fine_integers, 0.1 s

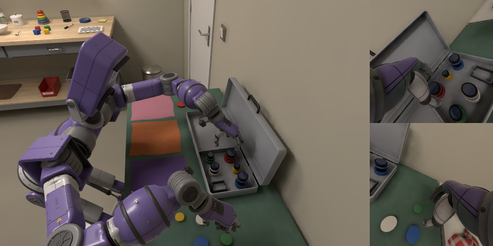R 608 -293 929, 0 1 -100, 100 -4 0, 52, tips 15 13 124, 23 80 125, 6 81 126, -10 41 66. L 655 66 912, 1 0 -100, -99 15 -1, 68, tips 15 -5 125, 23 -88 125, 7 -88 125, -10 -40 66. Base. Camera 535 -638 1613, -7 77 -64, 100 9 0
60771,-29330,92892,-22637,-21695,-40,5228,1517,1323,12407,2330,8040,12522,601,8061,12556,-980,4053,6569,65474,6613,91158,-20431,23806,-71,6775,1498,-532,12451,2340,-8769,12541,672,-8845,12542,-989,-4036,6574,0,0,0

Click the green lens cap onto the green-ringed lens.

61550,-29172,92118,-22729,-21595,-36,5195,1524,1315,12405,2339,8057,12547,604,8016,12527,-978,4053,6578,62873,11356,91122,-21007,23412,-26,6778,1504,-516,12449,2344,-8730,12541,668,-8862,12544,-993,-4057,6559,-15,9,1
